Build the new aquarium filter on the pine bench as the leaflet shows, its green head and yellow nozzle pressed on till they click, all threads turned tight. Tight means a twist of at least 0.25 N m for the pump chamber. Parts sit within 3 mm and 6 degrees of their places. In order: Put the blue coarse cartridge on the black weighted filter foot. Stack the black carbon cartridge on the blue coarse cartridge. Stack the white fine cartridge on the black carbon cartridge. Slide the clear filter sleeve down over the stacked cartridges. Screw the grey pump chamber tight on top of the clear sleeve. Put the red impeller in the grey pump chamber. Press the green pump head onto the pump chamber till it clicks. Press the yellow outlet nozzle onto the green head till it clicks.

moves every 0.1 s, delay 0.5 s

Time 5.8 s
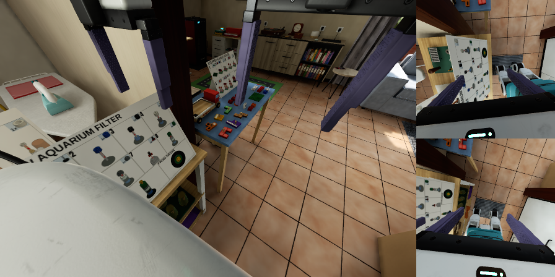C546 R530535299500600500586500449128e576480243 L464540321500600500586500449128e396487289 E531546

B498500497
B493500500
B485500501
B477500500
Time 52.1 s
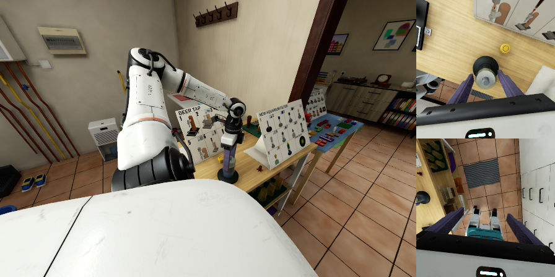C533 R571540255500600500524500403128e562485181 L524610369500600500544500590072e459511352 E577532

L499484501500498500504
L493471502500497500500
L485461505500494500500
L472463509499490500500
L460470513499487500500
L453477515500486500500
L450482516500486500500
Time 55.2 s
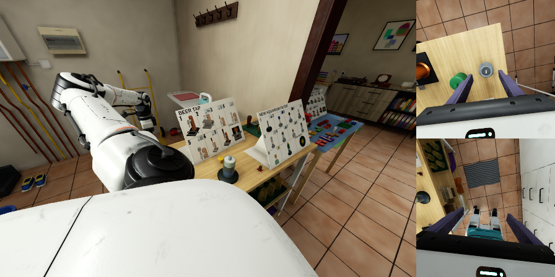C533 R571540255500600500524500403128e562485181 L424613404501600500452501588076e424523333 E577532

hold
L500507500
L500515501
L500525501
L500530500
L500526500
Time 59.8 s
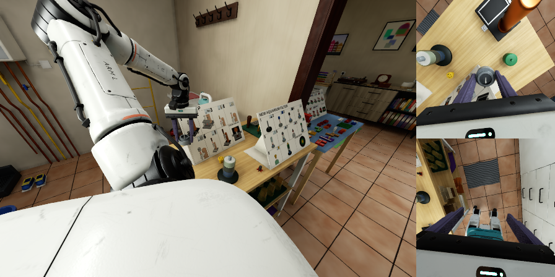C533 R571540255500600500524500403128e562485181 L475591387499600501400499495056e442490328 E577532

L549500483500481499500
L545503484500482499500
L538506486499483499500
L523511492499486499500
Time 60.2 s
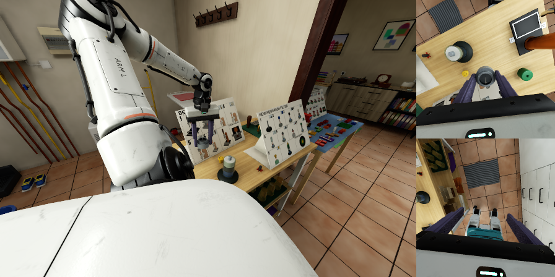C533 R571540255500600500524500403128e562485181 L494590380500600500404500471056e448490333 E577532

L510513498500491499500
L502508500500496499500
L500502500
hold
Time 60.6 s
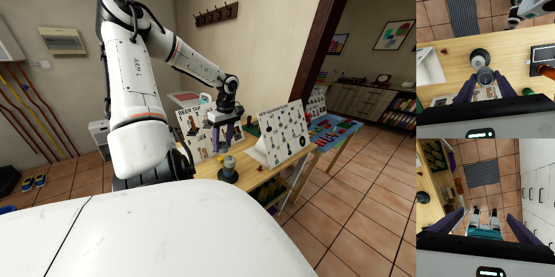C532 R571540255500600500524500403128e562485181 L518591372499600501419500442056e460489338 E577532

hold
hold
hold
hold
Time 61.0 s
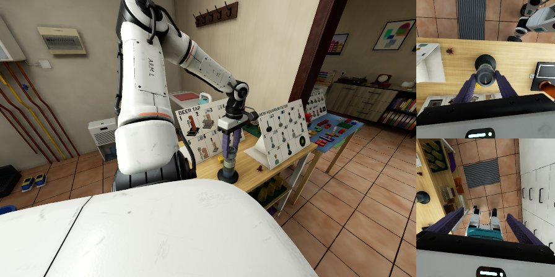C533 R571540255500600500524500403128e562485181 L524595370500600500428500431056e466490341 E577532

L500503500
L500507500
L500509500
L500509500
L500508500
L500507500
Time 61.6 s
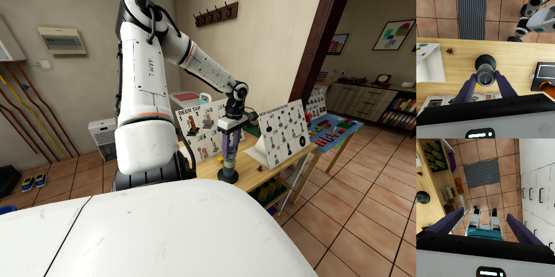C533 R571540255500600500524500403128e562485181 L524595370500600500428500431056e466490341 E577532

hold
L499502500
hold
hold
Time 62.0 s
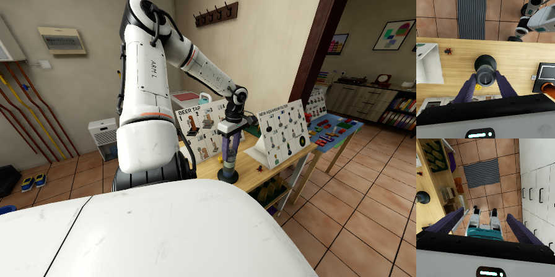C533 R571540255500600500524500403128e562485181 L524599370500600500428500431056e467491342 E577532

L499503500500513500500
L500504500500528500500
L500504500500541500500
L500505500500550500500
L500505500500554500500
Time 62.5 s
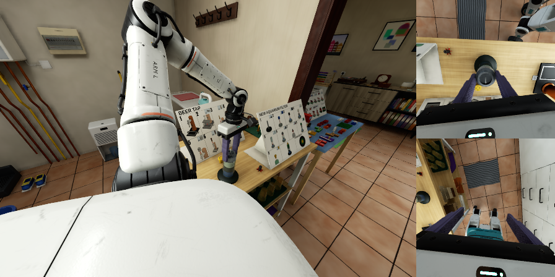C532 R571540255500600500524500403128e562485182 L524600370500600500428500431056e468491343 E577532

L500505501500554500500
L500505500500554500500
L500505500500555500500
L500505500500555500500
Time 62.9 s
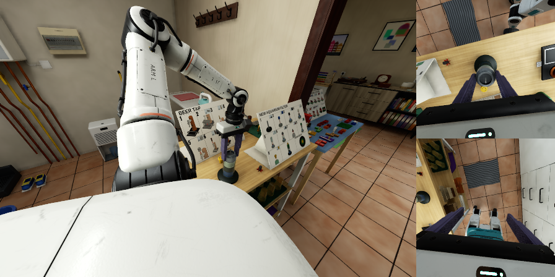C532 R571540255500600500524500403128e562485182 L525600370500600500408500461056e465495345 E577532

L500505500500555500500
L500505500500555500500
L500505500500554500500
L500505500500554500500
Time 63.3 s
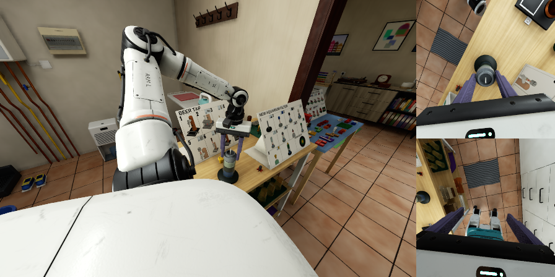C532 R571540255500600500524500403128e562485182 L525600370500600500408500540056e460502348 E577532

L500505500500555500500
L500505500500555500500
L500505500500555500500
L500505500500554500500
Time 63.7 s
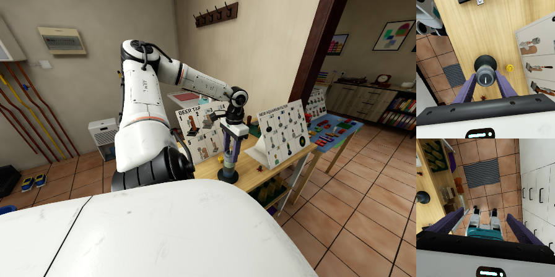C532 R571540255500600500524500403128e562485182 L525601370500600500467500594056e457507350 E577532

L500505500500554500500
L500505500500555500500
L500505500500555500500
L500504500500555500500
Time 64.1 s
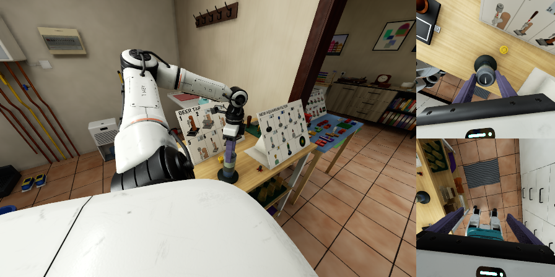C532 R571540255500600500524500403128e562485182 L525601370500600500536500593056e455512352 E577532

L500503500500555500500
L500502500500554500500
L499501500500553500500
L499501500500546500500
